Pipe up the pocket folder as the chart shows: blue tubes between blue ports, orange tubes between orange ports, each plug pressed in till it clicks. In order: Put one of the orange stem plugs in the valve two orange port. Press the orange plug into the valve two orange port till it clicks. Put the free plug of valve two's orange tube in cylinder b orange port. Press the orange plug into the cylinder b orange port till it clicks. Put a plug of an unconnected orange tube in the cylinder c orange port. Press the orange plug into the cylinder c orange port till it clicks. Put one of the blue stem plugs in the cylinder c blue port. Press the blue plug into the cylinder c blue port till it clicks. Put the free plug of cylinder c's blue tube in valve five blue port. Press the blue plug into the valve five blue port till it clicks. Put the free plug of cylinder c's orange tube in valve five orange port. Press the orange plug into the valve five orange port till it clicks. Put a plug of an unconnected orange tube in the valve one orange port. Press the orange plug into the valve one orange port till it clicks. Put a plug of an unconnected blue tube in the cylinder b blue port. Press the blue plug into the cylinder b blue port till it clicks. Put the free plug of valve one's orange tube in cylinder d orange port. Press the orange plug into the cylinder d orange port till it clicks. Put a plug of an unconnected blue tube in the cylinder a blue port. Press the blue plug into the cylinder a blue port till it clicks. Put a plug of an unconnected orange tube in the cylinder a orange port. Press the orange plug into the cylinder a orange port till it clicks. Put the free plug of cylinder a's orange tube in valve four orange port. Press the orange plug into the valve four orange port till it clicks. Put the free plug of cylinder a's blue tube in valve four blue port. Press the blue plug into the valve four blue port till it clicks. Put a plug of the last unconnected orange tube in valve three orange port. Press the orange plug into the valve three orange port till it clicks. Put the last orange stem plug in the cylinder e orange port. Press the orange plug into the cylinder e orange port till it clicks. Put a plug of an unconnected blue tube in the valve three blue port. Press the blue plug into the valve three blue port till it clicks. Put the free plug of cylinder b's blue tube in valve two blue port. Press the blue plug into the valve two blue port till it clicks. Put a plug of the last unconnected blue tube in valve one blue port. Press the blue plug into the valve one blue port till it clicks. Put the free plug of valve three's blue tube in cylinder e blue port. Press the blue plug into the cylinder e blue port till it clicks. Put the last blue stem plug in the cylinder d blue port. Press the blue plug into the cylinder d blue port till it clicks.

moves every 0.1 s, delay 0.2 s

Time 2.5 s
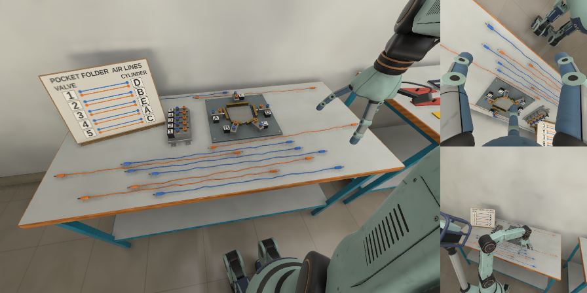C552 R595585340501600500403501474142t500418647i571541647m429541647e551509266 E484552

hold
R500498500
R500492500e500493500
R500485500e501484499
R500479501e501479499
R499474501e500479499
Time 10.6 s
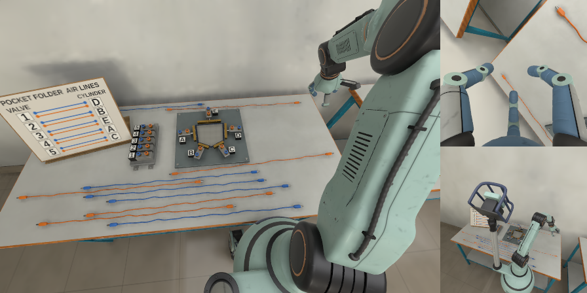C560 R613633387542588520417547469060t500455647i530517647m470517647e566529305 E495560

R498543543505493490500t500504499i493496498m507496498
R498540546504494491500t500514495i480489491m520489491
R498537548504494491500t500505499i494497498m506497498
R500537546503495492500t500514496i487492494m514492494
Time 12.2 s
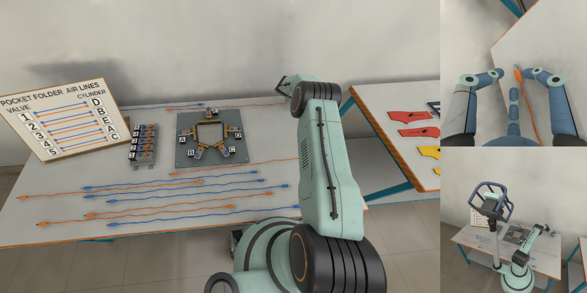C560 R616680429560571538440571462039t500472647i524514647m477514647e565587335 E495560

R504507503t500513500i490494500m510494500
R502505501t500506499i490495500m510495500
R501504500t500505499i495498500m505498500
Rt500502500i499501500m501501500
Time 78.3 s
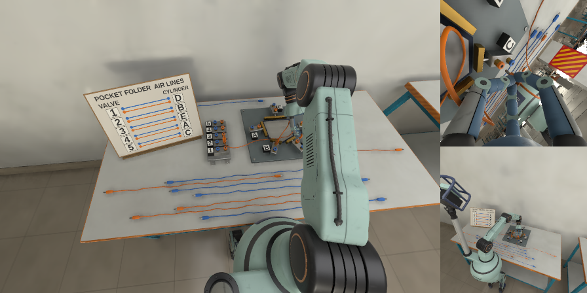C560 R595662359531565431515425436001t500495643i510503645m490502645e563572332 E495560

hold
hold
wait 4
R501504502
R502507504500500501500
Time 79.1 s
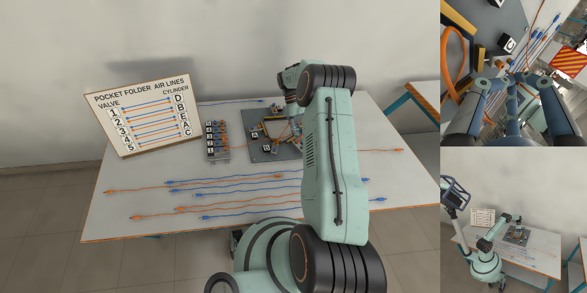C560 R595662359531565431516425436001t500495643i510503645m490502645e563572332 E495560

R502507502
R500504498
R499503496
R499503496
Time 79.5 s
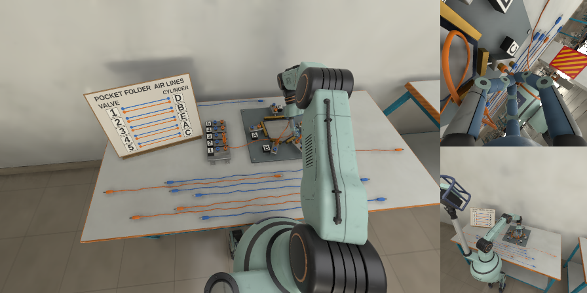C560 R595665360530566431516425436001t500495643i510503645m490502645e564574332 E495560

R500503499
R501502502
R500503501
R500504499
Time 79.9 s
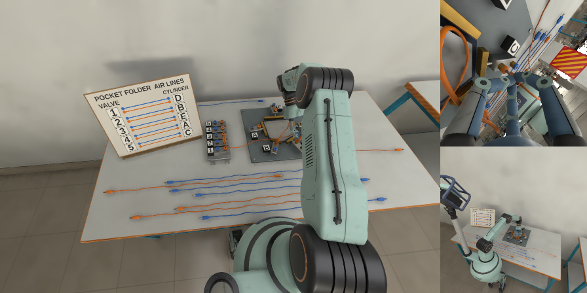C560 R595666359530566431516425436001t500495643i510503645m490502645e564574332 E495560

R500505499
R500506500
R500505500
hold
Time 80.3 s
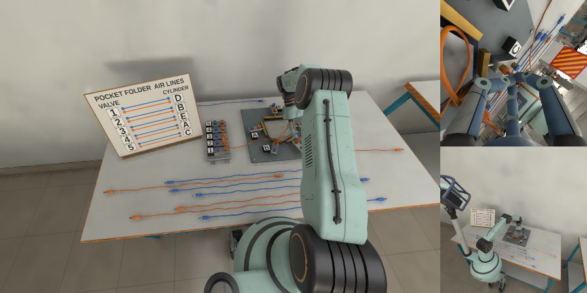C560 R595667359530566431516425436001t500496643i510503645m490503645e564575333 E495560

hold
R500503500t500514491i474488481m527487480
R500504500501500501500t500515490i472487479m528486478
R501503500503500502500t500509494i479490485m522490485
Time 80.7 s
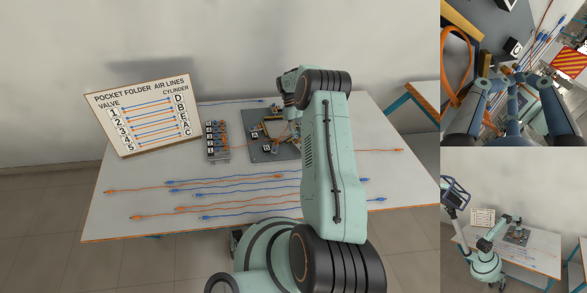C560 R595668359530565431516425436000t500496643i510503645m490503645e564576333 E495560

R501500499507500503500t500495501i493498496m507498496
R501495497517500507500t500486504i504504501m496504501
R502490495526500512500t500486504i506506501m494506501
R503486493533500516500i506507502m494506502
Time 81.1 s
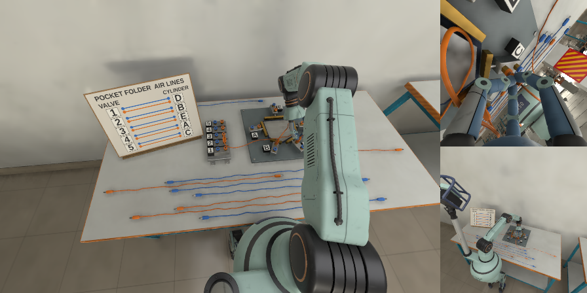C560 R595668359528572436519431430002t500495643i510504645m490504645e565572332 E495560

R503486491536500517500t500497502
R504487491534501516500t500500501i501502501m500501501
R504490493528501513500t500504500i496498500m504498500
R503494497517500507500t500506500i496497500m505497500
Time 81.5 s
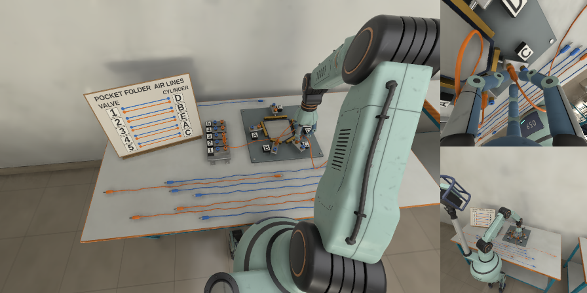C560 R595664357509597480530478407020t500483647i516510647m484509647e570542316 E495560

R501498499506500502500i495497500m505497500
Rt500505500i496497500m505497500
Rt500505500i495497500m505497500
Rt500505500i495497500m505497500
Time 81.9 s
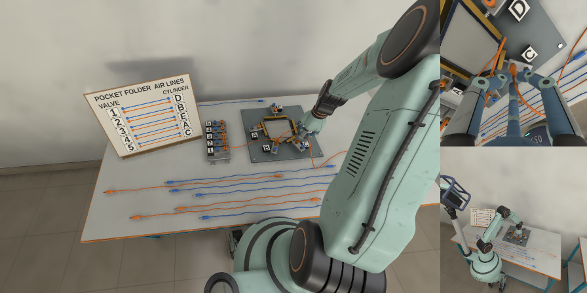C560 R596662356500600500530500405010t500489647i512507647m489507647e573531306 E495560

Rt500505500i495497500m506497500
Rt500506499i495497499m506496499
Rt500507499i494496499m505497499
Rt500503498i493496498m503498498
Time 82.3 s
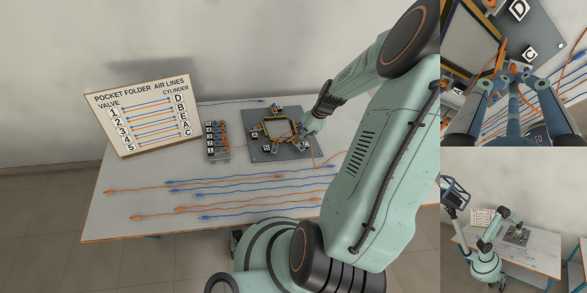C560 R596661356500600500530500405002t500492648i508505648m492505648e573531306 E495560

Rt500508496i491495495m510494495
Rt500518489i478488484m523486484
Rt500528482i468482473m533481472
Rt500530479i466481469m536479467
R500502500
